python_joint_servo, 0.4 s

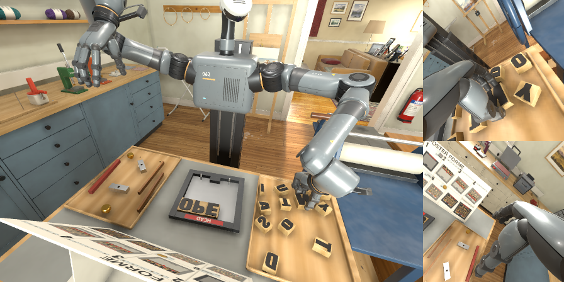R joints 86 91 -46 103 -88 89 -145, 508 -233 393, 0 0 -100, 100 0 0, 96, tips 17 -13 122, 29 106 123, 6 107 125, -18 107 121. L joints 64 82 -76 98 117 -101 -139, 441 386 33, 0 0 -100, 97 22 0, 47, tips 17 -14 124, 26 -78 125, 6 -78 125, -13 -40 66. Torso joints 649. Base. Camera 945 201 538, -80 -23 -55, -29 96 2
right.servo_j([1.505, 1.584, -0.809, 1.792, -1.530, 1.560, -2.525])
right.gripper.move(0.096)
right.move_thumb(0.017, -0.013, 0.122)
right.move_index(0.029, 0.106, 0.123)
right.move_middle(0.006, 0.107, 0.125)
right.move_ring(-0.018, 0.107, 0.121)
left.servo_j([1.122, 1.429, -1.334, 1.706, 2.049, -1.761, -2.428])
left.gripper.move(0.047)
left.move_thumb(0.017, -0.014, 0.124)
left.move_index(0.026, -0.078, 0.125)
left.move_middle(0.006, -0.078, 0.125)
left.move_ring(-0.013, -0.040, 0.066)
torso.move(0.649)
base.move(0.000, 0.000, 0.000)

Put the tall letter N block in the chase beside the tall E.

right.servo_j([1.504, 1.585, -0.809, 1.792, -1.530, 1.560, -2.525])
left.servo_j([1.130, 1.439, -1.326, 1.714, 2.058, -1.775, -2.422])
left.gripper.move(0.030)
left.move_thumb(0.018, -0.028, 0.122)
left.move_index(0.025, -0.071, 0.123)
left.move_middle(0.006, -0.071, 0.122)
left.move_ring(-0.013, -0.040, 0.061)
